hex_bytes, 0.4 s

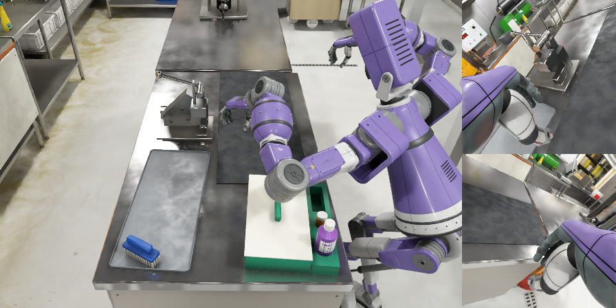R 454 760 1540, -8 100 6, -79 -10 61, 24, tips 15 27 124, 21 67 125, 4 67 125, -13 67 121. L 27 773 1106, -9 99 7, 77 11 -63, 46, tips 15 -16 124, 21 -77 125, 4 -77 125, -13 -78 122. Base. Camera 958, 0 63 77, 100 0 0

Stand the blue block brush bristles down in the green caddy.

800800800800800800BE380080080080080080080080080080080080041E85489B80178448084E800800800800800800800800800800800800800800800
